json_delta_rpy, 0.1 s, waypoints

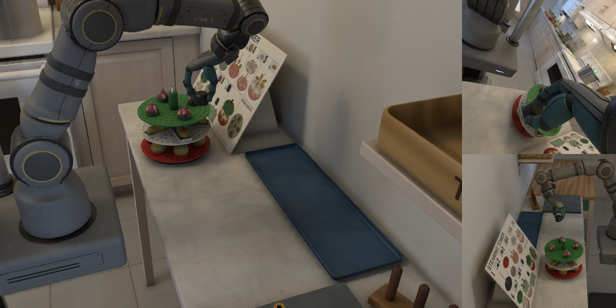R 403 122 216, 0 0 -100, -75 66 0, 24, tips 13 20 104, 17 56 105, 4 56 105. Base. Camera 145 -779 639, 29 80 -53, 94 -34 1

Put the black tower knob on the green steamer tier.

{"arm": {"position": {"x": -12.5, "y": 53.5, "z": 10.0}, "rotation": {"roll": 0.0, "pitch": 0.0, "yaw": 10.9}, "grip": 0.12, "thumb": {"thumb_x": 1.7, "thumb_y": 16.7, "thumb_z": -4.7}, "index": {"index_x": -0.5, "index_y": -11.6, "index_z": -3.3}, "middle": {"middle_x": 0.3, "middle_y": -4.0, "middle_z": -1.5}}, "base": {"forward": 0.6, "left": 0.4, "turn_left": -0.1}}
